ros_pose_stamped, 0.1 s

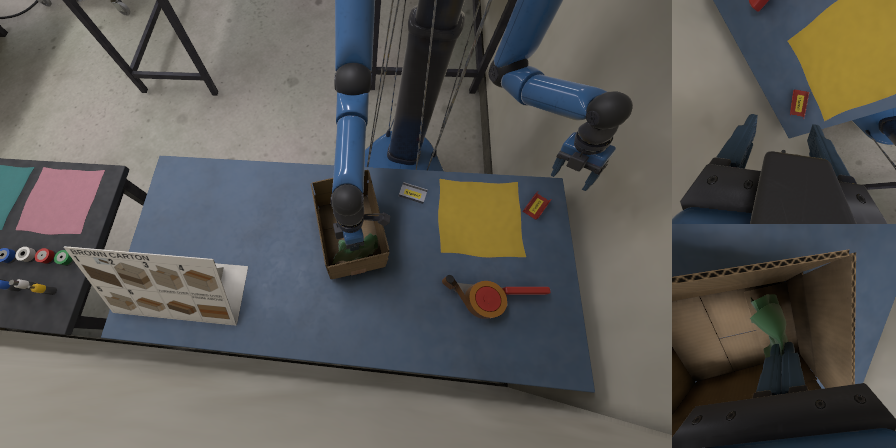R 649 -81 146, 18 11 -98, 87 44 21, 5. L 356 441 259, 13 24 -96, -47 -84 -27, 70. Base. Camera 909 -6 1067, -32 -15 -94, -27 96 -6
right_pose: {position: {x: 0.6487, y: -0.0814, z: 0.1463}, orientation: {x: 0.522, y: 0.847, z: 0.093, w: 0.048}}
right_gripper: {position: 0.0046}
left_pose: {position: {x: 0.3559, y: 0.4410, z: 0.2590}, orientation: {x: -0.958, y: 0.253, z: -0.034, w: 0.134}}
left_gripper: {position: 0.0702}
base: {forward: 0.0000, left: 0.0000, turn_left: 0.000}

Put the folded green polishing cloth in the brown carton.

right_pose: {position: {x: 0.6480, y: -0.0841, z: 0.1401}, orientation: {x: 0.521, y: 0.847, z: 0.095, w: 0.040}}
right_gripper: {position: 0.0065}
base: {forward: 0.0000, left: 0.0001, turn_left: 0.000}
